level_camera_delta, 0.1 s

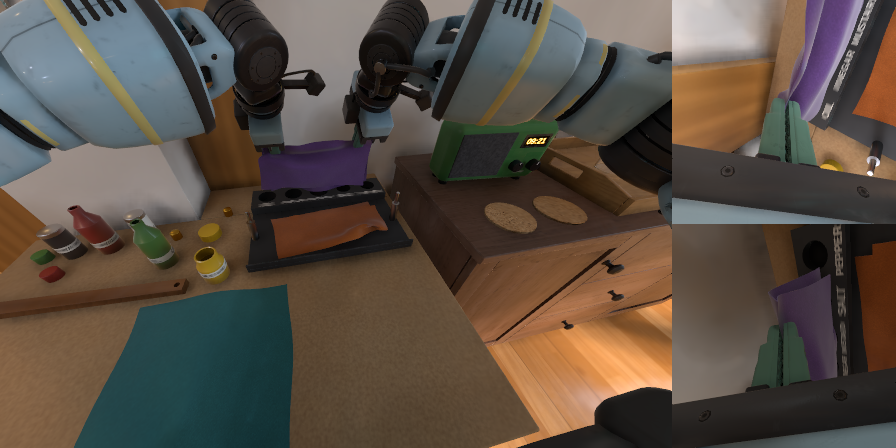R 48 195 478, -12 82 56, 17 57 -80, 2. L -126 194 443, -12 82 56, 16 57 -81, 2. Base. Head -11 43. Camera 368, 0 68 73, 100 0 0

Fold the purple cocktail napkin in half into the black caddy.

R497501517505500501504 L497502516505500501498
